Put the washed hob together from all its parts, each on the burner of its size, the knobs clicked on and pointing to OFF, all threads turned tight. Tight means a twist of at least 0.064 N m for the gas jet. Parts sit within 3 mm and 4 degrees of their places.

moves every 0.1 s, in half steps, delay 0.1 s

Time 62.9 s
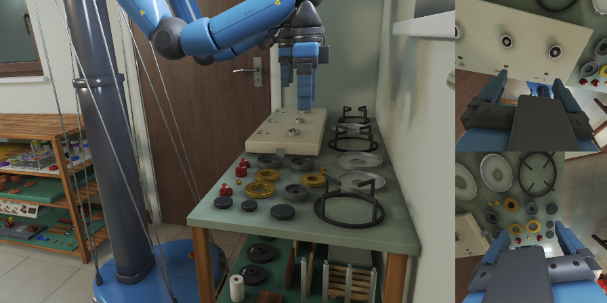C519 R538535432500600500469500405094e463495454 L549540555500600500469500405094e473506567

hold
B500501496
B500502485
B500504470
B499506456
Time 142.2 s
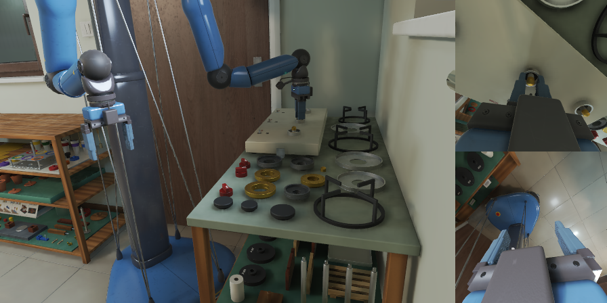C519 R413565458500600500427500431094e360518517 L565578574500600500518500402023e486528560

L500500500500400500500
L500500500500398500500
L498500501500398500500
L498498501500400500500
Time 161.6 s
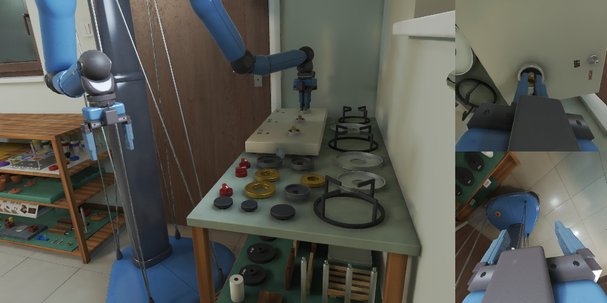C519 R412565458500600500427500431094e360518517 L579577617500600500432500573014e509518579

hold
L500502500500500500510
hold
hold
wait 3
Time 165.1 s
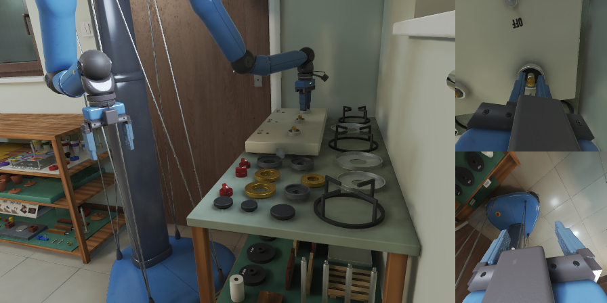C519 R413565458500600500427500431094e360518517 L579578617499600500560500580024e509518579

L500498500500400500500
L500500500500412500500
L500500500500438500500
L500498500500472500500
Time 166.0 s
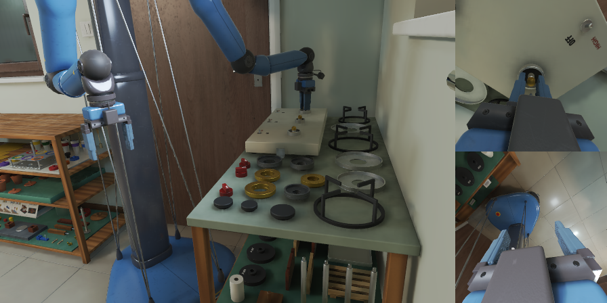C519 R413565458500600500427500431094e360518517 L579578617499600499476500597024e509518579

L500500500500500500475
hold
hold
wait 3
L500500500500508500500
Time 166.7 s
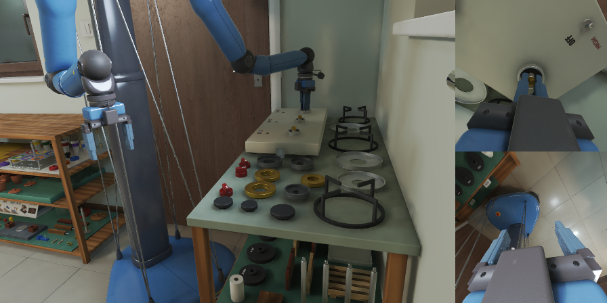C519 R413565458500600500427500431094e360518517 L579578617499600500476500597014e509518579

L500500500500524500500
L500500500500550500500
L500500500500580500500
L500498500500600500500
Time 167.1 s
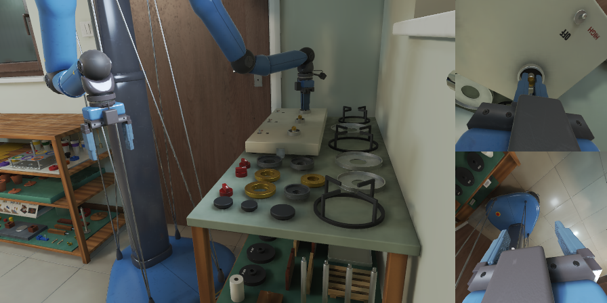C519 R412565458500600500427500431094e360518517 L579578617499600500496500600014e509518579

L500498500499606498500
L500498500499608498500
L500498500500608500500
L500498500500608500500
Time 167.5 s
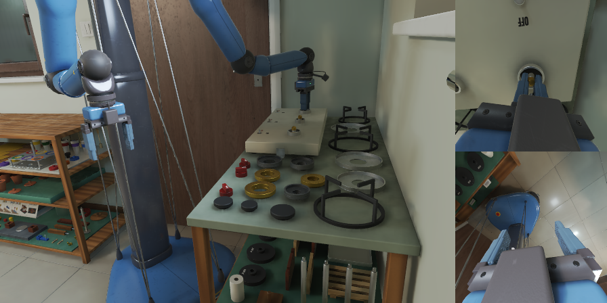C519 R413565458500600500427500432094e360518517 L579578616499600500568500573014e509518579

L500498500500608500500
L500498500500608500500
L501498502500608500500
L501498502500606500500
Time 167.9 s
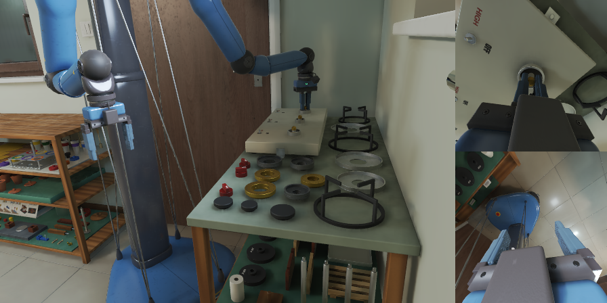C519 R413565458500600500427500431094e360518517 L579578616500600500599501489014e509518579

L501498502500606500500
L501498502500608500500
L501498502500608500500
L501498502500608500500
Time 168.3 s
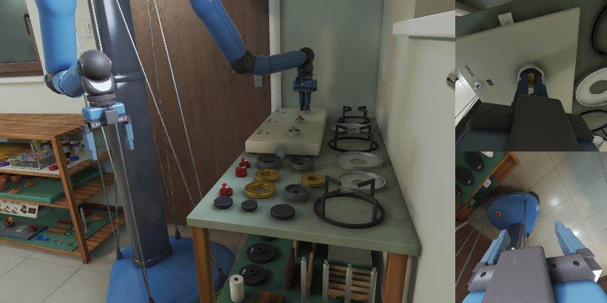C519 R412565458500600500427500431094e360518517 L579578616500600501568501426014e509518579

L503498500499608498500
L503498500499608498500
L503498500500606500500
L503498500500608500500
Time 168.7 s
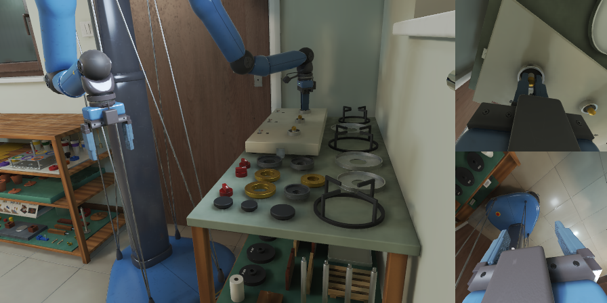C519 R412565458500600500427500431094e360518517 L579578617500600500492500400014e508518579

L502498499500608500500
L502498499500606500500
L502498499500606500500
L502498499500608500500
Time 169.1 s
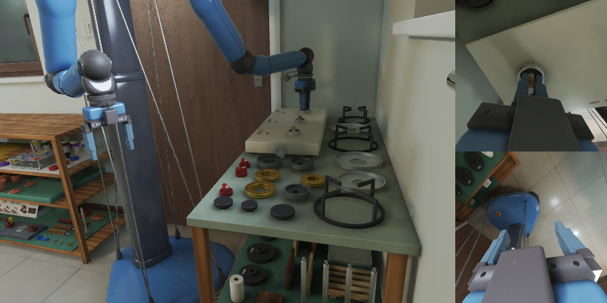C519 R413565458500600500427500431094e360518517 L579578617500600500422500438014e509518579

L502498499500608500500
L502498499498608501500
L502498499498608501500
L500498497500600500500
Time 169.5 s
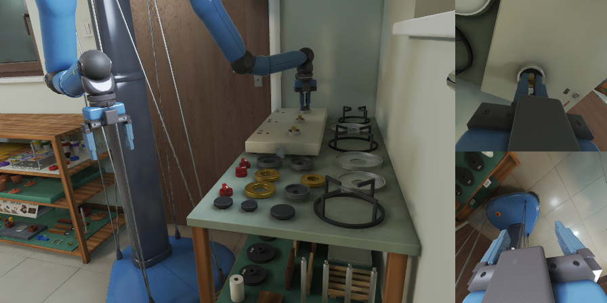C519 R413565458500600500427500431094e360518517 L579578617500600500401500516014e509518579

L499498498500590500500
L499498498500564500500
L499498498500528500500
hold
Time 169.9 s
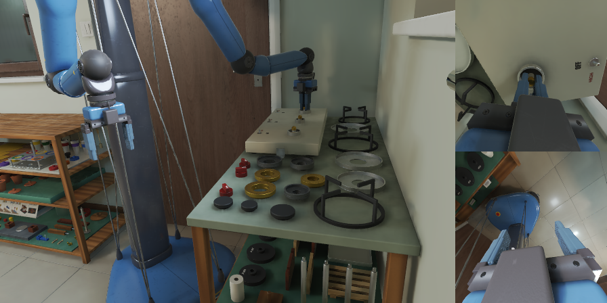C519 R413565458500600500427500432094e360518517 L579578617500600500431500572014e509518579

hold
L499498498500500500510
hold
hold
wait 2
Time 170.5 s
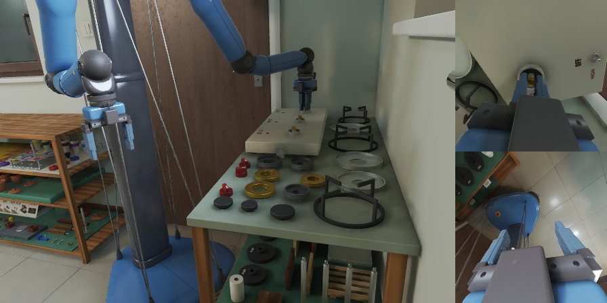C519 R413565458500600500427500432094e360518517 L579578617500600500433500574024e509518579

L500498500
L500500500500498500500
L501500502500484500500
L500500500500466500500
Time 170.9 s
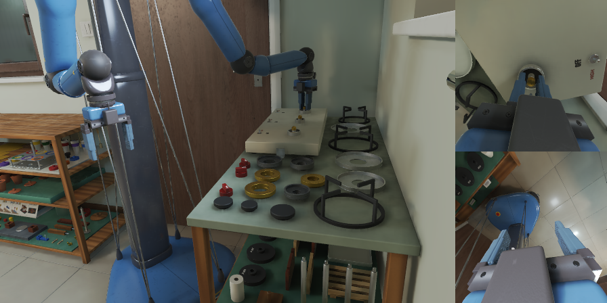C519 R412565458500600500427500432094e360518517 L579578616500600500431500573024e509518579

L500498500500434500500
L500498500500406500500
L500500500500396500500
L500500500500394500500
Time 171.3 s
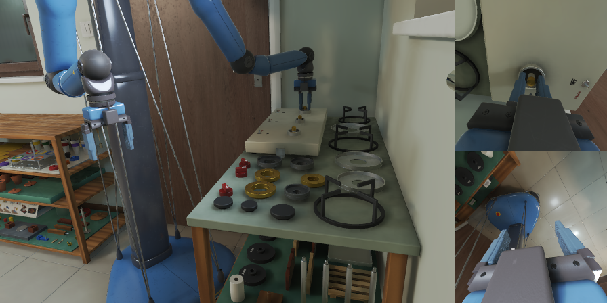C519 R413565458500600500427500431094e360518517 L579578617500600500401500515024e509518579

L500500500500392500500
L500500500500392500500
L500500500500394500500
L500498500500394500500
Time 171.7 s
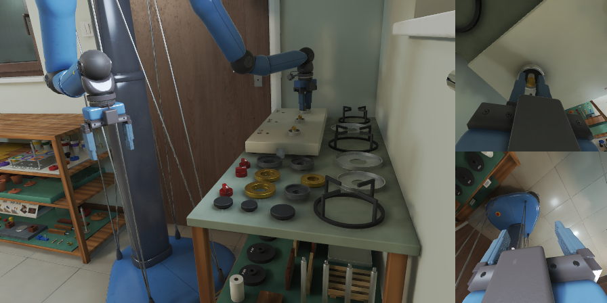C519 R413565458500600500427500431094e360518517 L579578617500600500416500446024e509518579

L500498500500392500500
L500500500500392500500
L500500500500392500500
L500500500500394500500
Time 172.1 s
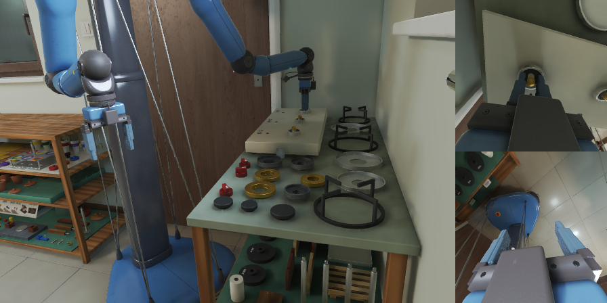C519 R413565458500600500427500431094e360518517 L579578617500600500483500401024e509518579

L498500501500394500500
L498500501500392500500
L500498500500392500500
L500498500500392500500
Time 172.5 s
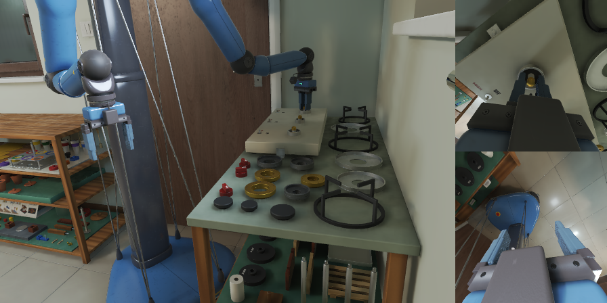C519 R413565458500600500427500431094e360518517 L579578617500600500568500427024e509518579

L500500500500392500500
L500500500500392500500
L500500500500394500500
L500498500500394500500
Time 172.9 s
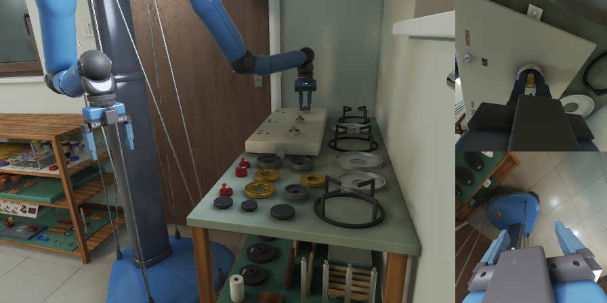C519 R413565458500600500427500431094e360518517 L579578617500600500600500490024e509518579

L500498500500392500500
L500500500500392500500
L499500498500392500500
L500498500500392500500
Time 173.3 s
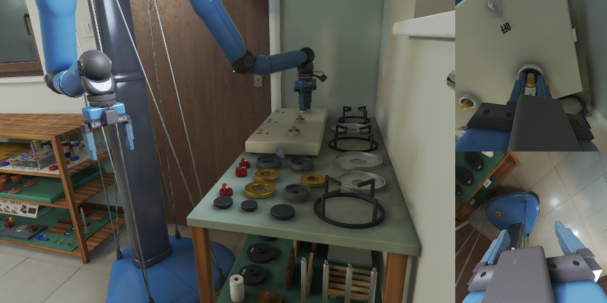C519 R413565458500600500427500431094e360518517 L579578617499600500567500574024e509518579

L500500500500394500500
L500500500500396500500
L499500498500404500500
L500498500500420500500
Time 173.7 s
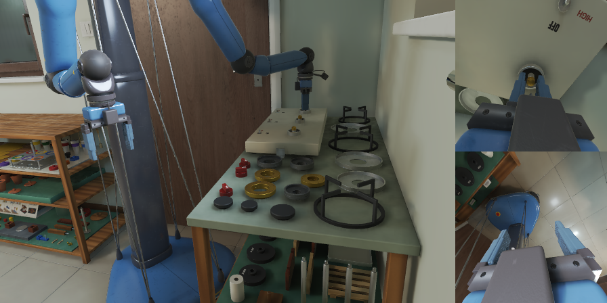C519 R413565458500600500427500431094e360518517 L579578617500600500504500600024e509518579

L500500500500454500500
hold
hold
hold
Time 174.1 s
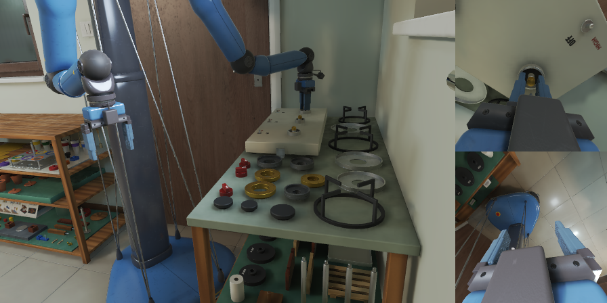C519 R413565458500600500427500431094e360518517 L579578617500600499476501597024e509518579

L500498500500500500476
hold
hold
hold
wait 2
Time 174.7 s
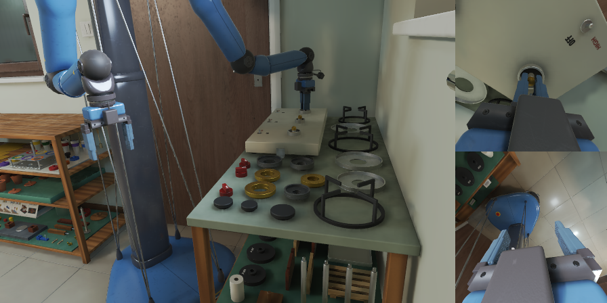C519 R413565458500600500427500431094e360518517 L579578617500600499475501597015e509518579

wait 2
L500500500500508500500
L500500500500524500500
L500500500500550500500
L500500500500582500500
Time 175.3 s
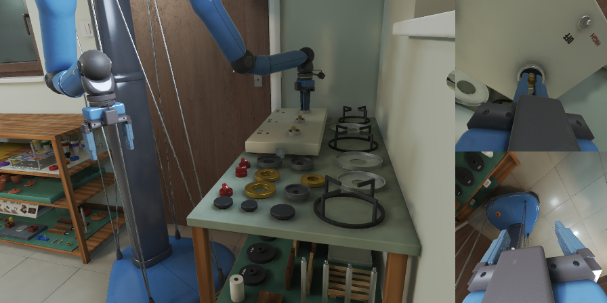C519 R412565458500600500427500431094e360518517 L579578617500600499489500599015e509518579

L500500500500600500500
L500500500500606500500
L500500500500608500500
L500500500500608500500
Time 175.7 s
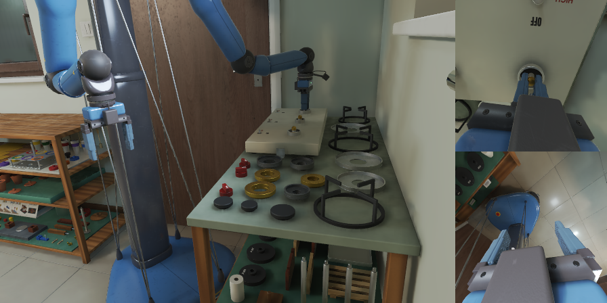C519 R412565458500600500427500432094e360518517 L579578617499600500560500580015e509518579

L500500500500606500500
L500500500500608500500
L500500500500608500500
L500500500500608500500
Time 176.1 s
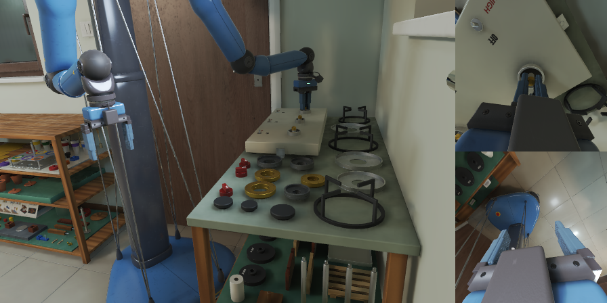C519 R413565458500600500427500431094e360518517 L579578616499600500598501520015e509518579

L501500502500608500500
L501500502500608500500
L501500502499608498500
L501500502500606500500
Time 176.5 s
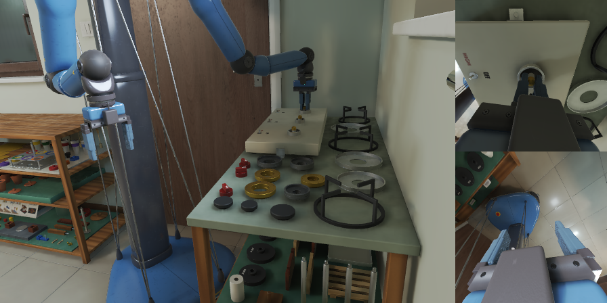C519 R412565458500600500427500431094e360518517 L579578617500600501575500433015e509518579

L501500502500606500500
L502498499500608500500
L502498499500608500500
L502498499500608500500
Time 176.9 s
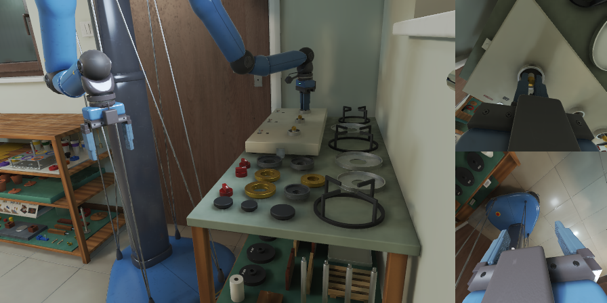C519 R413565458500600500427500431094e360518517 L579578617500600500502500400015e509518579

L500498500500606500500
L502498499500608500500
L502498499500608500500
L502498499500608500500
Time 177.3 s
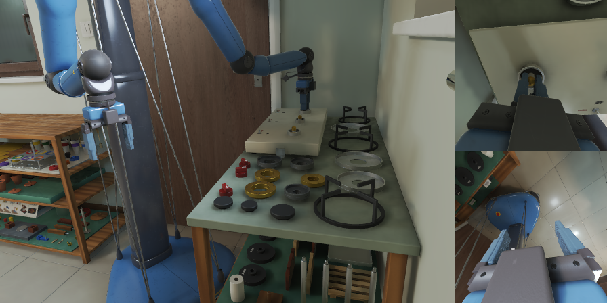C519 R413565458500600500427500431094e360518517 L579578617500600500436500423015e509518579

L502498499500606500500
L502498499500606500500
L502498499500608500500
L500498500500608500500
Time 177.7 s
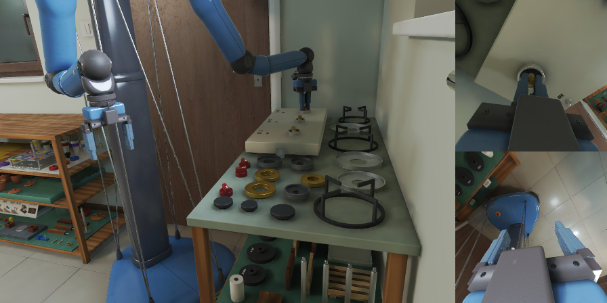C519 R413565458500600500427500431094e360518517 L579578617500600500400500495015e509518579

L500498500500602500500
L500498500500588500500
L499498498500562500500
L499498498500528500500
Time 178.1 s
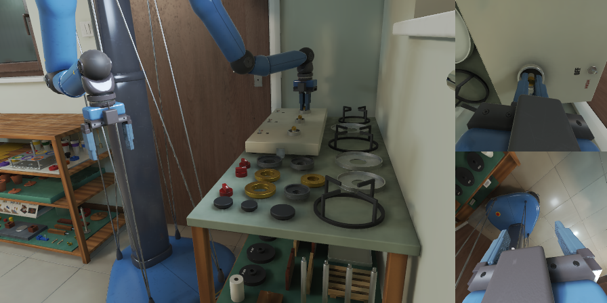C519 R413565458500600500427500432094e360518517 L579578617500600500428500569015e509518579

hold
hold
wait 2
L500498500498500501510
L500498500498500501509
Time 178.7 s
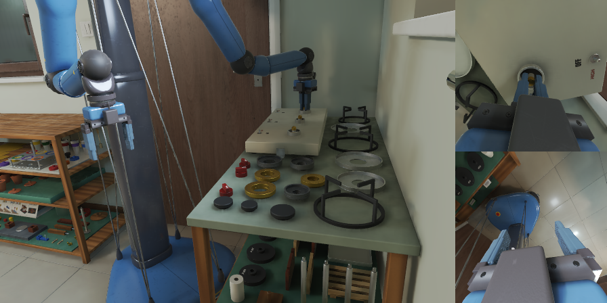C519 R413565458500600500427500431094e360518517 L579578617500600500433500574015e509518579

L500498500500500500500
hold
L499500498500492500500
L500500500500478500500
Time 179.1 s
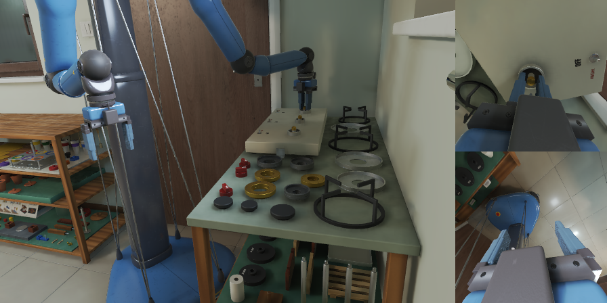C519 R412565458500600500427500432094e360518517 L579578617500600500432500573024e509518579

L500500500500450500500
L500500500500418500500
L500500500500400500500
L500498500500394500500
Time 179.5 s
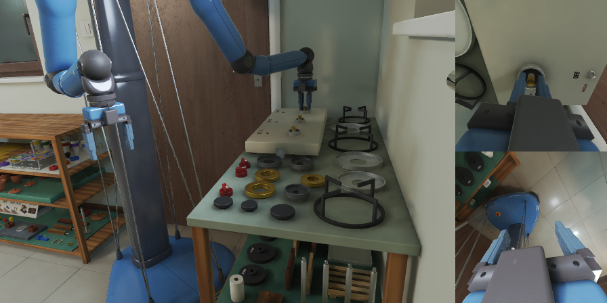C519 R413565458500600500427500431094e360518517 L579578617500600500406500534024e509518579

L500498500500392500500
L500500500500392500500
L500500500500394500500
L500500500500394500500
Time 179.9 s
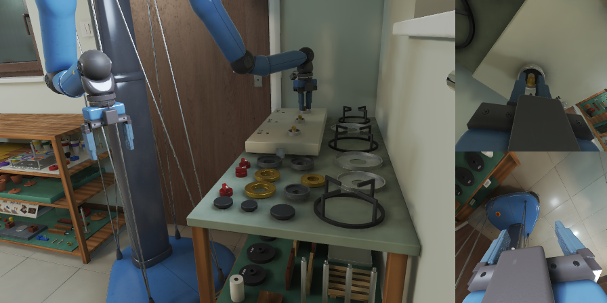C519 R413565458500600500427500431094e360518517 L579578617501600500411500455024e509518579

L500500500500392500500
L500500500500392500500
L500500500500392500500
L500498500500392500500
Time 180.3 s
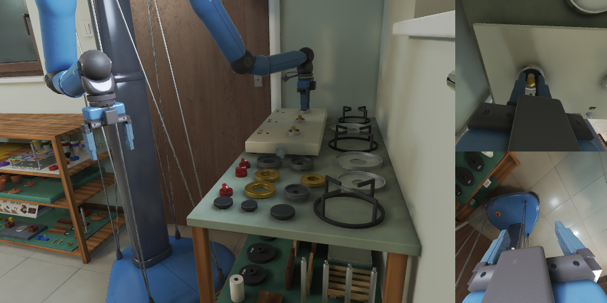C519 R413565458500600500427500431094e360518517 L579578617501600500473501404024e509518579

L500498500498392501500
L500500500500392500500
L498500501500394500500
L499500498500392500500
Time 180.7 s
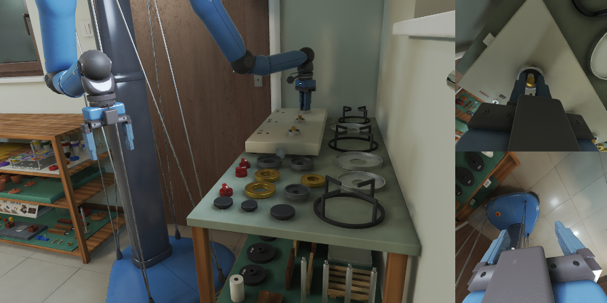C519 R413565458500600500427500431094e360518517 L579578617500600501543500410024e509518579

L500498500500392500500
L500500500500392500500
L500500500500392500500
L500500500500392500500
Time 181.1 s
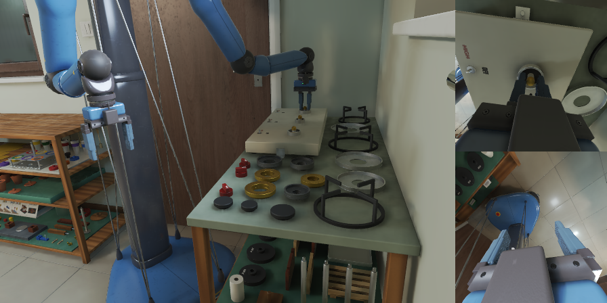C519 R413565458500600500427500431094e360518517 L579578617500600500596500471024e509518579

L500498500500392500500
L500498500500394500500
L500498500500394500500
L500500500500392500500
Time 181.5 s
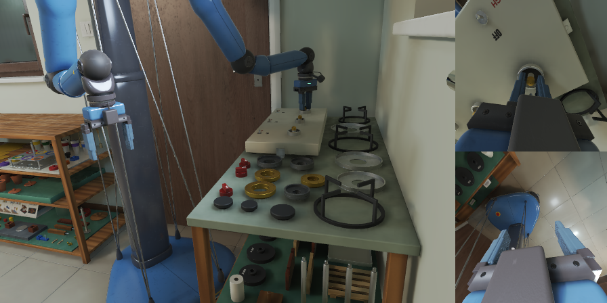C519 R413565458500600500427500431094e360518517 L579578617499600500587501550024e509518579

L500500500500392500500
L500500500500392500500
L500498500502400499500
L500498500502412499500
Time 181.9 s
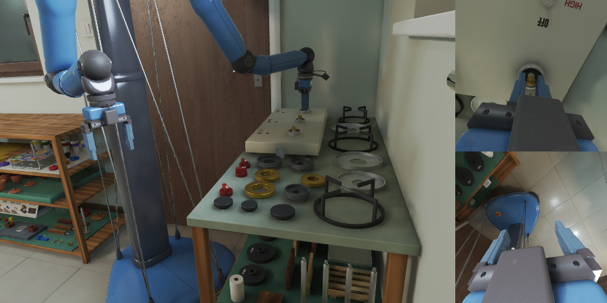C519 R413565458500600500427500431094e360518517 L579578617499600499522501598024e509518579

L499500498500438500500
L499500498500470500500
L500500500
hold
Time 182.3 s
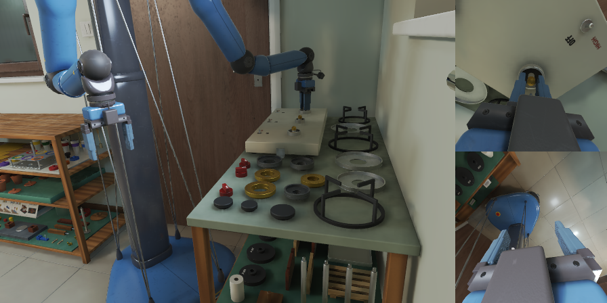C519 R413565458500600500427500431094e360518517 L579578616500600500474500597024e509518579

hold
L498500501500502500476
hold
hold
hold
